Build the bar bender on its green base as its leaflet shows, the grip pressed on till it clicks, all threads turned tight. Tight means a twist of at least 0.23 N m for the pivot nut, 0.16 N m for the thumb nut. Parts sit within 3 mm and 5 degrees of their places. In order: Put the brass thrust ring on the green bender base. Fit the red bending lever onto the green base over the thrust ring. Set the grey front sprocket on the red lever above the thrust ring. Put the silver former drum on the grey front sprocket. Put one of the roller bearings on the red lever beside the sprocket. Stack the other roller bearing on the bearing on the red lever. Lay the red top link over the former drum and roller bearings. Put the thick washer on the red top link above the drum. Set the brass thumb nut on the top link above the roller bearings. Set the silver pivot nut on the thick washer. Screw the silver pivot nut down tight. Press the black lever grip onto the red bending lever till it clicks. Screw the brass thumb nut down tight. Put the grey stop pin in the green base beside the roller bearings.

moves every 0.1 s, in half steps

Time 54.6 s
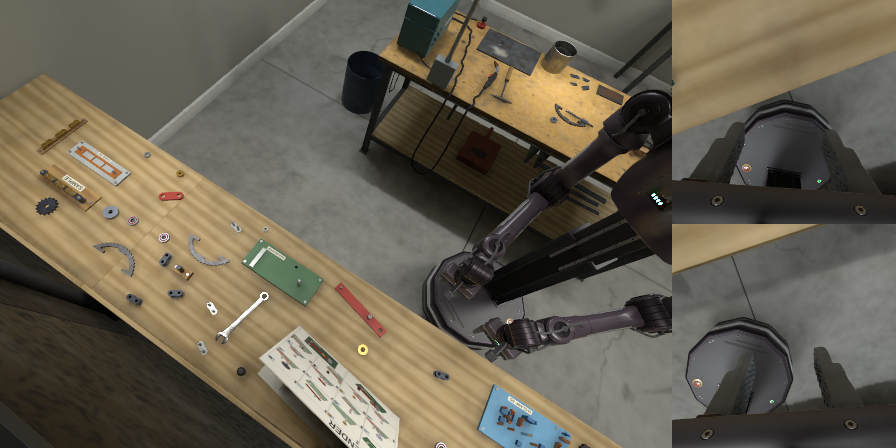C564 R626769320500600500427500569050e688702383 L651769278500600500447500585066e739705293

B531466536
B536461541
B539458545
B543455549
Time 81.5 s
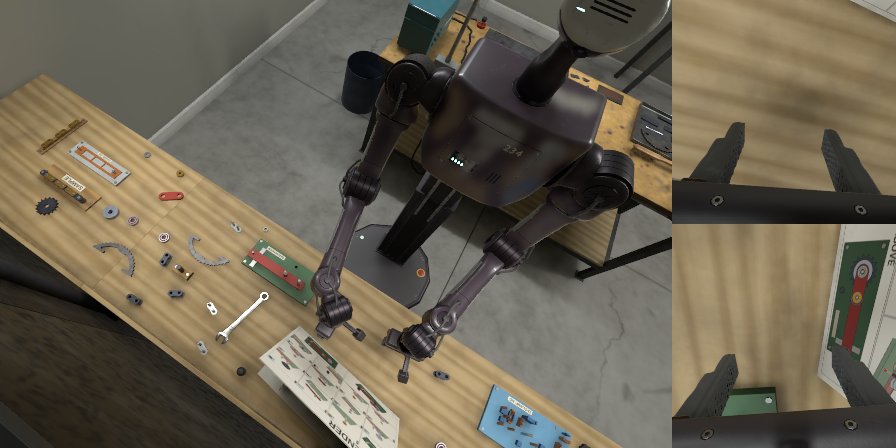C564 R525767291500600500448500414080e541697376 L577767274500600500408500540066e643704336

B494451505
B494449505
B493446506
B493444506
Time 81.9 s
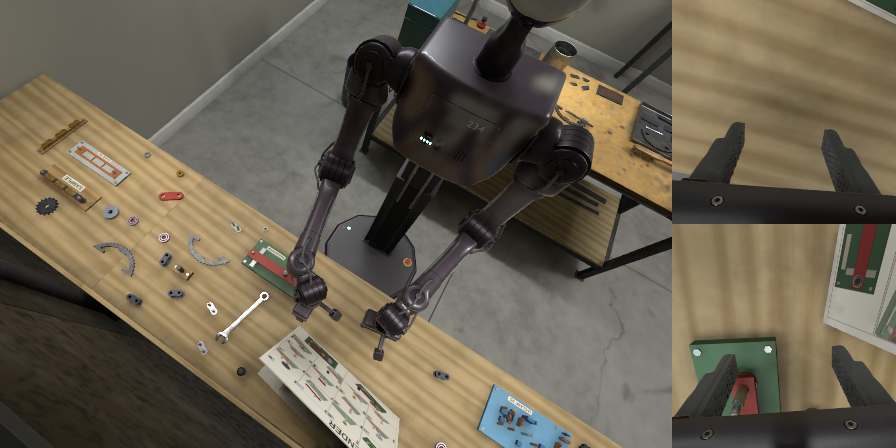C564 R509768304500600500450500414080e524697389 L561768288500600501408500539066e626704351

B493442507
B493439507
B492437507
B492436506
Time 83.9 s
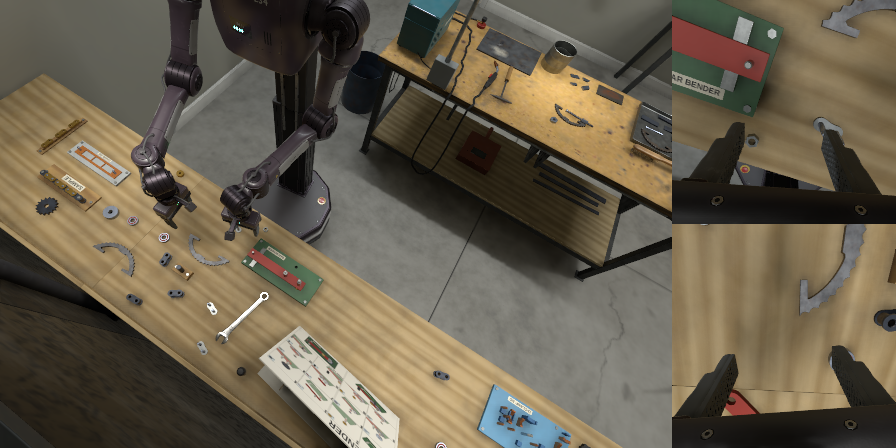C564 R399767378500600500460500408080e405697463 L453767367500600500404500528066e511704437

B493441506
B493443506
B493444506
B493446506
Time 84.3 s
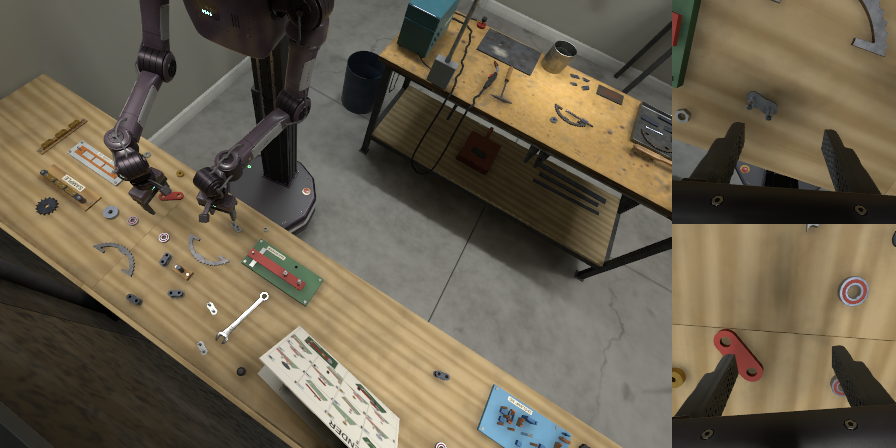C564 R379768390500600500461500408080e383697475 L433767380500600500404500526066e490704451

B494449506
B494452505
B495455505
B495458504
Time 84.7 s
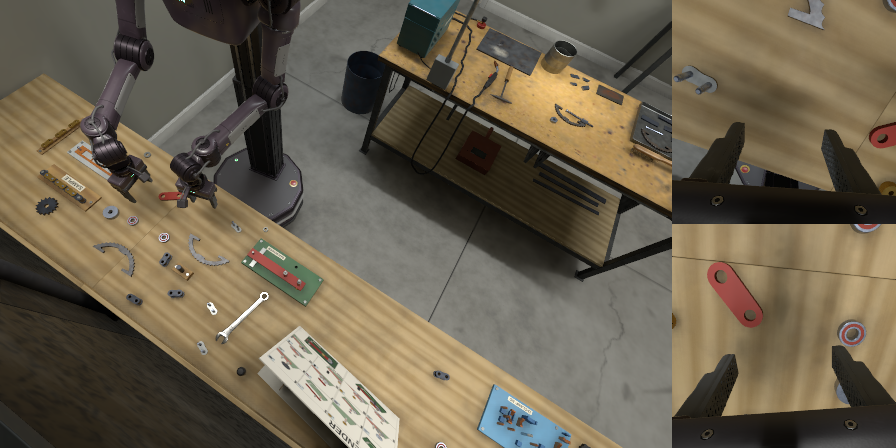C564 R362768399500600500463500407080e365697485 L416767391500600500403500525066e472704462

B495461504
B495464504
B496467504
B496470503
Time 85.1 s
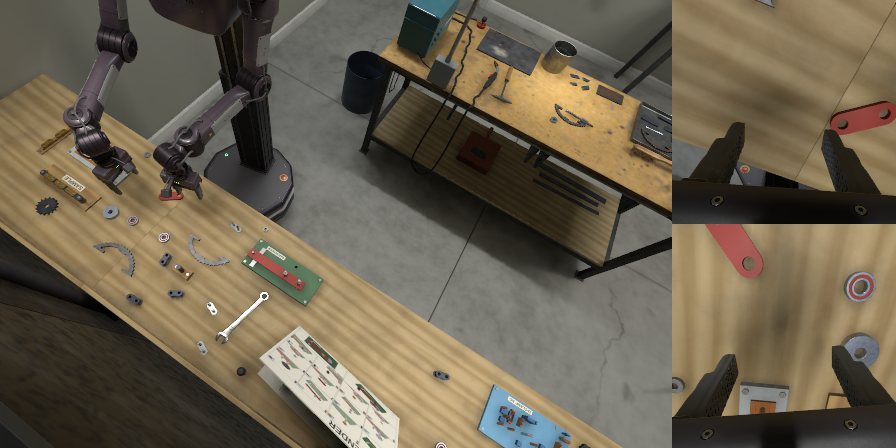C564 R349767406500600500464500407080e351697492 L403767398500600500403500524066e458704471

B497474503
B497478503
B498481502
B498484501
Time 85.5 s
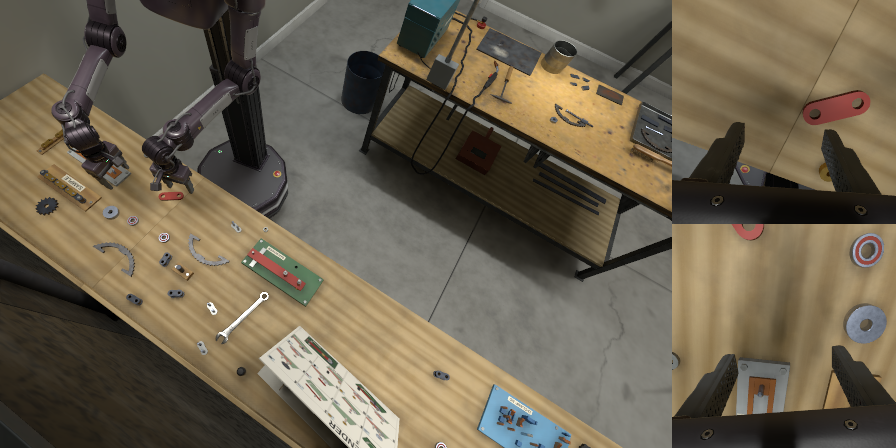C564 R341768411500600500465500406080e342697496 L395767403500600500403500523066e449704476

B499488501
B499492501
hold
B501497501
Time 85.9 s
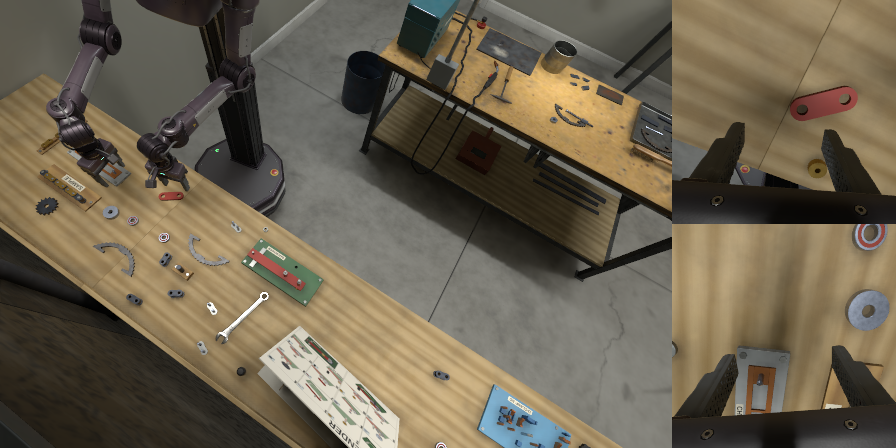C564 R338768412500600500465500406080e339697498 L392767405500600500403500523066e446704478

B506491501
B512480502
B519470504
B524461505
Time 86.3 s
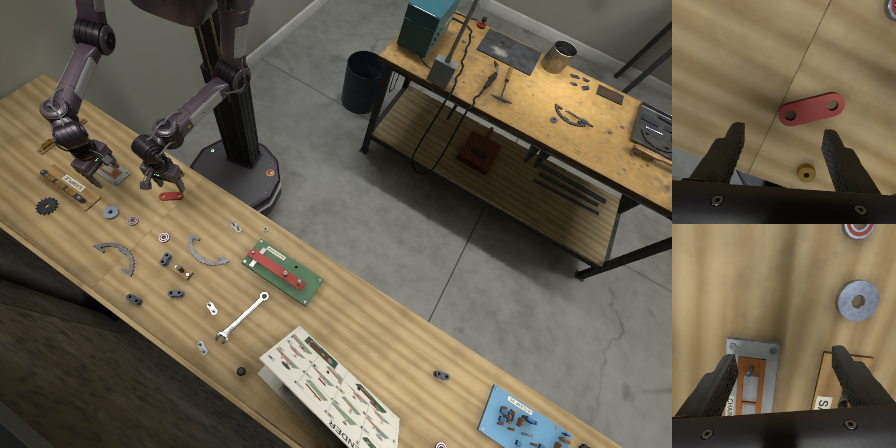C564 R332767410499600500466500406080e330697495 L386767403499600500402499522066e437704476

B528455505
B531450505
B534447506
B534446507
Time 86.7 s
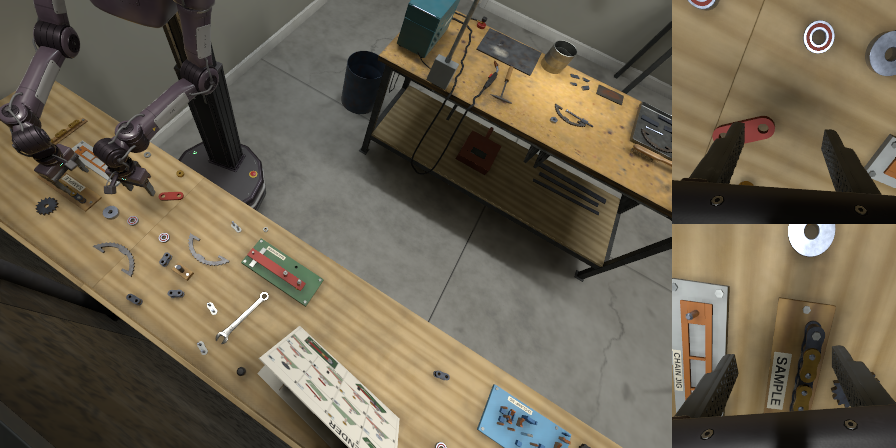C564 R307768403500600500467500405080e306697489 L361767397500600500402500520066e413704471

B533447507
B531450506
B528455505
B524462504
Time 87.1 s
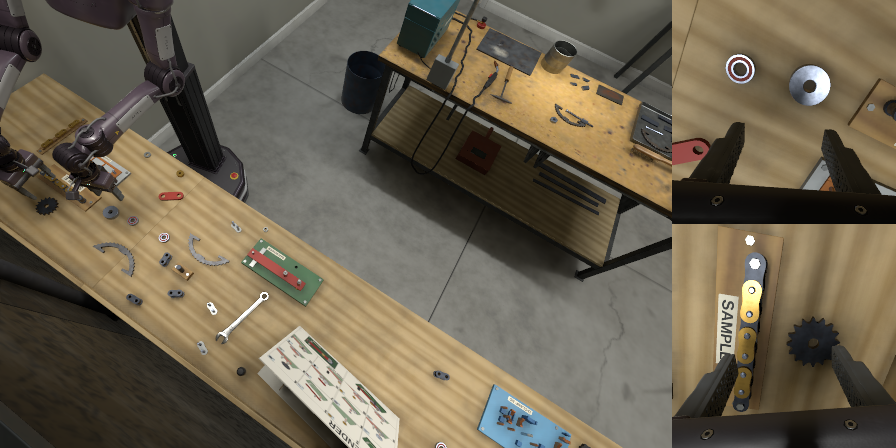C564 R283768396500600500469500405080e281697482 L338767391500600500402500519066e389704467

B519471504
B513480503
B506490501
hold
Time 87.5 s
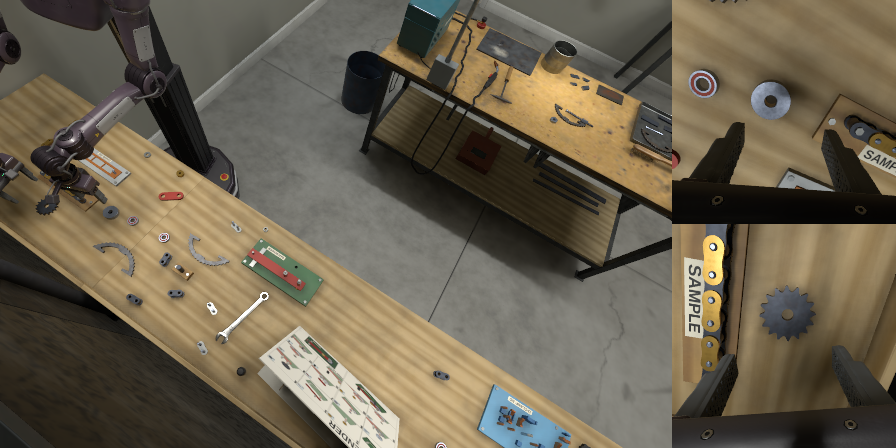C564 R273768393500600500470500405080e270697479 L328768388500600500402500518066e378704464

hold
hold
hold
hold
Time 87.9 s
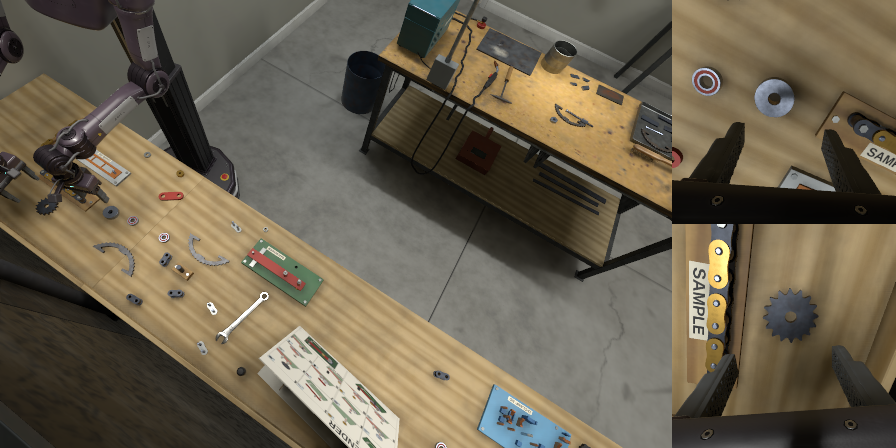C564 R275767393500600500470500405080e270697479 L329767389500600500402500518066e378704464

hold
hold
hold
hold
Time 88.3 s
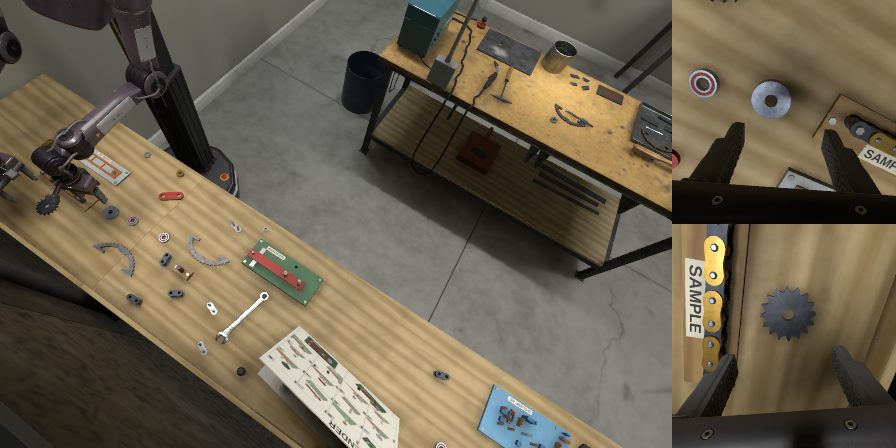C564 R274768393500600500470500405080e270697479 L328767388500600500402500518066e378704464

R504500502500498500500 L504504502
R513514491500486500500 L516530494
R521532484500476500500 L526556488
R518552486500480500500 L520564492
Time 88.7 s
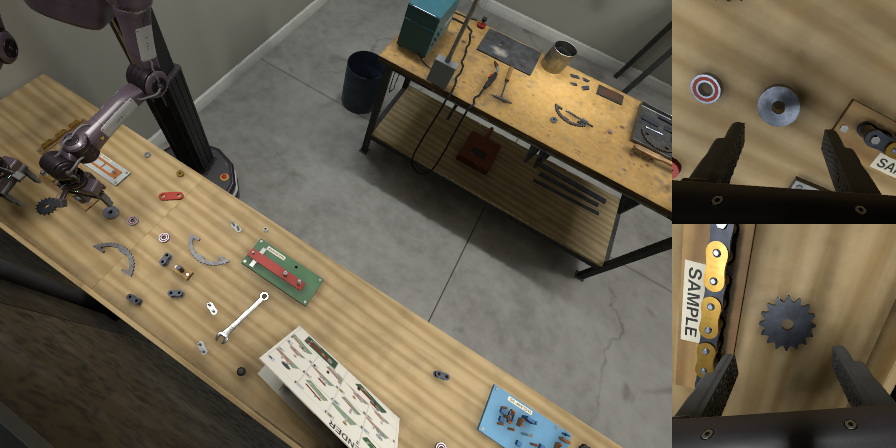C564 R276771391500600500479500402080e269695475 L331774387500600501402500518066e379704463

R509562495 L508558497
R501552503 L503534504
R500536504497498501500
R501516503
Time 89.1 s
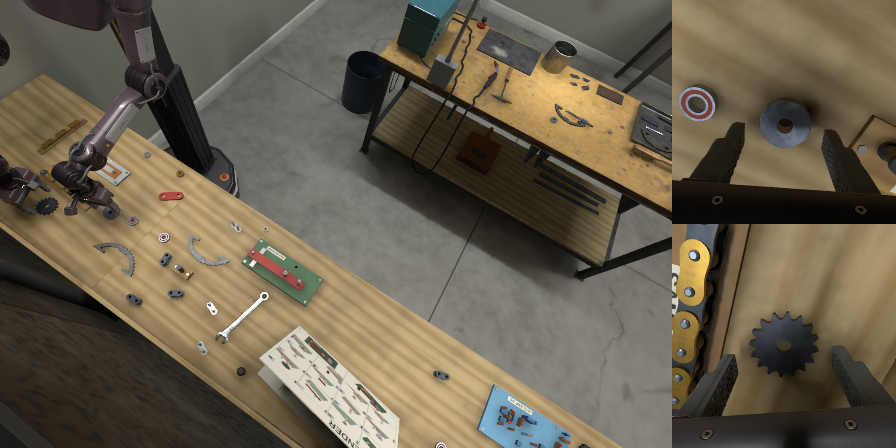C564 R277783390500600500483500401080e268692471 L332782386500600501402500518066e378703462

hold
R501498503
R501498503
R501500503 L500502500
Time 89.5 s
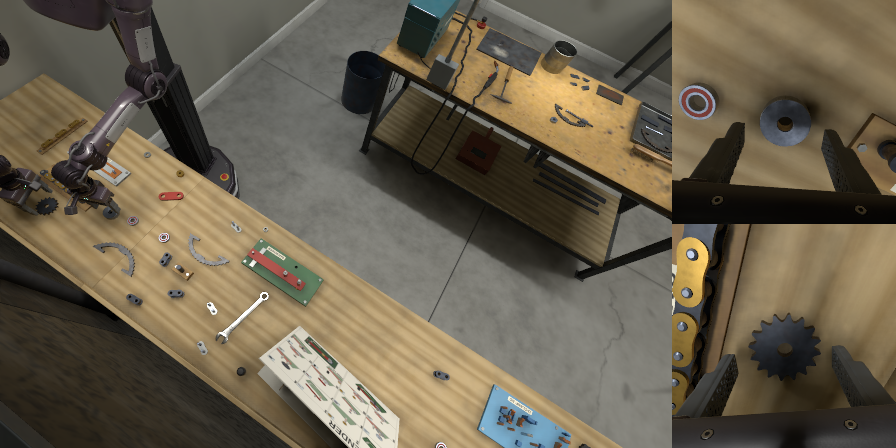C564 R277784390500600500484500401080e268692471 L332782387500600500402500518066e378703462

R501514503501500498500 L499518502
R501530503 L497534501497500501500
R500532500 L498536499
R499524502500500500478 L500528500500500500477
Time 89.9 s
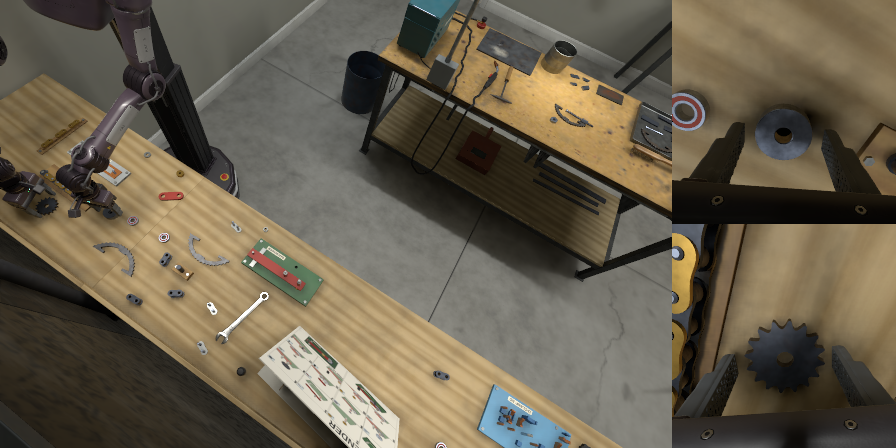C564 R277789390500600500484500401080e270690467 L332788386500600500402500518066e377703460

R499510502 L501516503
hold
hold
hold
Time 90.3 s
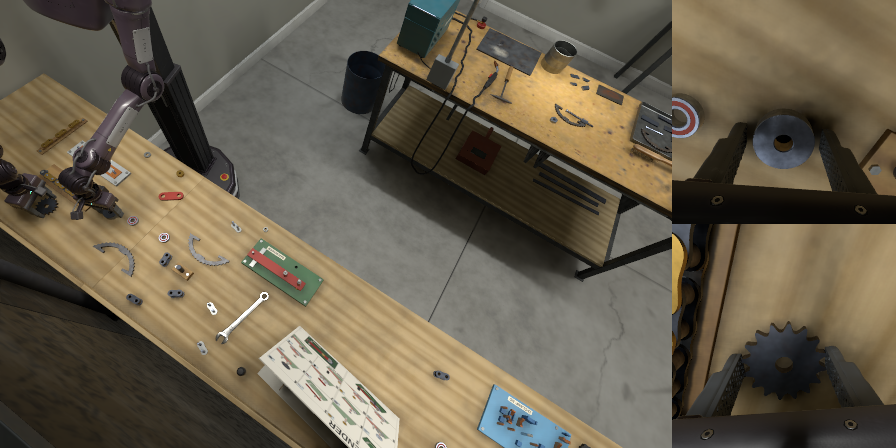C564 R277791390500600500484500401068e270689465 L332791386500600500402500518055e377703459

hold
hold
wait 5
R500496504
hold
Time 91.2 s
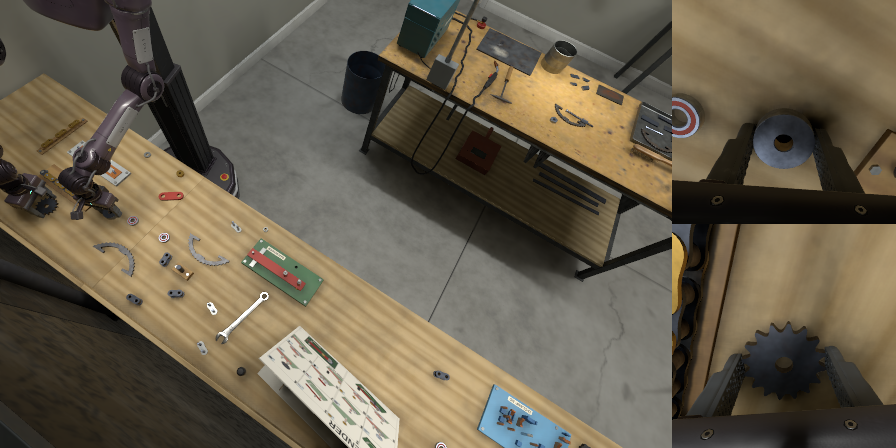C564 R277791390500600500484500401068e270689466 L332791386500600500402500518049e377703459

hold
hold
R503458504 L501464503
R505418504 L501428503
R513392515 L507402508
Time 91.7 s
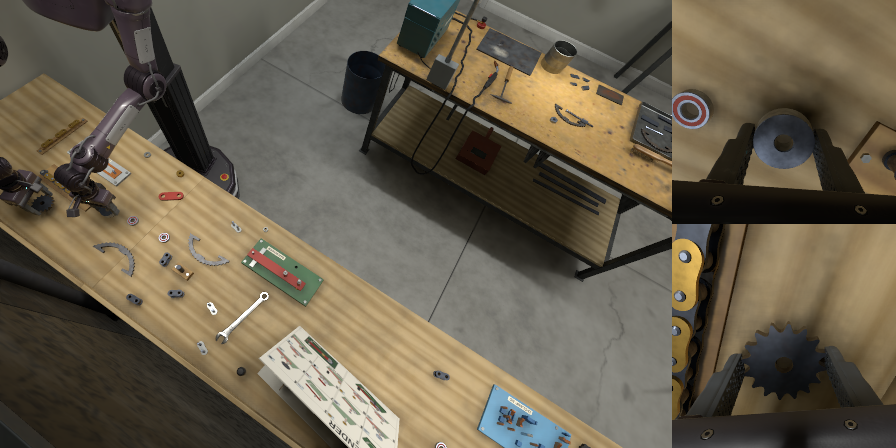C564 R278783390500600500484500401068e268692471 L332783386500600500402500518049e378703462

R526388528500502500500 L519396520
R553414547499506502500 L546414538
R581450568499508502500 L572444554
R600478579502508501500 L586472566
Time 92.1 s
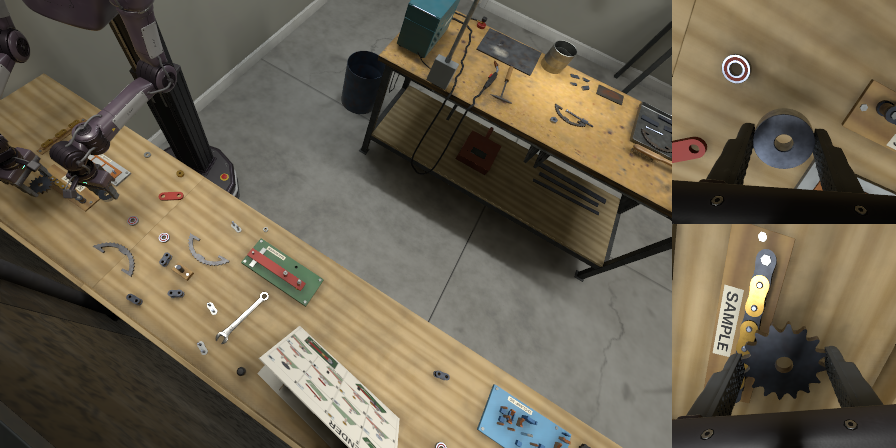C564 R288765399500600499480499402068e275700484 L341765394500600500402500518049e385706474

R603492581502508501500 L583490567
R599498581500508500500 L566500552
R597500580501508498500 L543500534
R595500579501506498500 L520498518
